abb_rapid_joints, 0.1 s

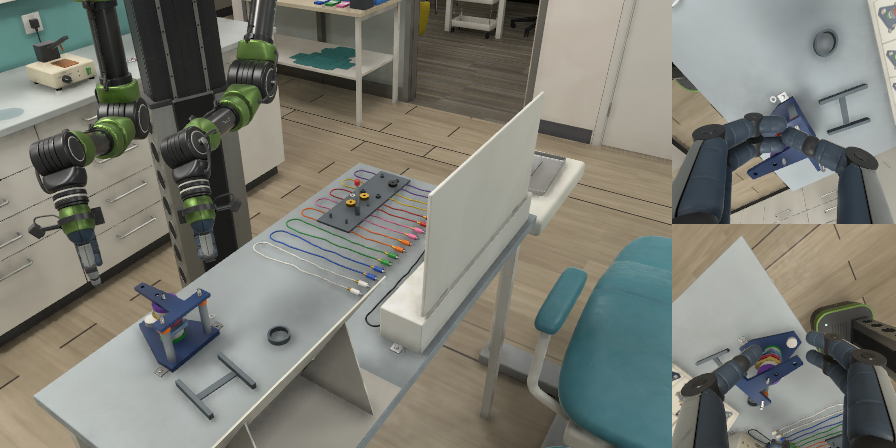R joints 34 -3 112 17 -72 154, 442 -431 201, 0 0 -100, -99 14 0, 48, tips 0 -33 145, 12 32 147, -12 32 146. L joints -50 28 66 -27 -60 -140, 519 -219 179, 5 0 -100, 96 -27 5, 0, tips 0 6 128, 12 -6 129, -12 -5 129. Torso joints 836. Base. Camera 1492 -518 909, -71 44 -55, 55 83 -3
T_ROB_R: MoveAbsJ [34.3,-3.4,112.2,17.1,-72.5,154.1], vmax, fine, tool0;
T_ROB_R: g_MoveTo 47.6;
T_ROB_R: Set_thumb [0.0,-32.9,144.9];
T_ROB_R: Set_index [11.5,32.0,146.7];
T_ROB_R: Set_middle [-11.5,31.5,146.1];
T_ROB_L: MoveAbsJ [-49.5,27.6,66.4,-26.6,-59.7,-139.8], vmax, fine, tool0;
T_ROB_L: g_MoveTo 0.0;
T_ROB_L: Set_thumb [0.0,6.3,128.0];
T_ROB_L: Set_index [11.5,-6.0,129.2];
T_ROB_L: Set_middle [-11.5,-5.3,129.5];
Set_torso [836.0];
Set_base [0.0,0.0,0.0];

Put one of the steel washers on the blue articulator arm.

T_ROB_R: MoveAbsJ [34.3,-3.6,112.5,17.1,-72.5,154.2], vmax, fine, tool0;
T_ROB_R: g_MoveTo 48.3;
T_ROB_R: Set_thumb [0.0,-33.1,144.9];
T_ROB_R: Set_index [11.5,32.7,146.4];
T_ROB_R: Set_middle [-11.5,31.4,146.1];
T_ROB_L: MoveAbsJ [-49.7,30.2,62.1,-24.8,-56.1,-142.0], vmax, fine, tool0;
T_ROB_L: Set_thumb [0.0,4.6,127.1];
T_ROB_L: Set_index [11.5,-5.7,129.0];
T_ROB_L: Set_middle [-11.5,-4.9,129.5];
Set_base [0.1,0.0,0.0];
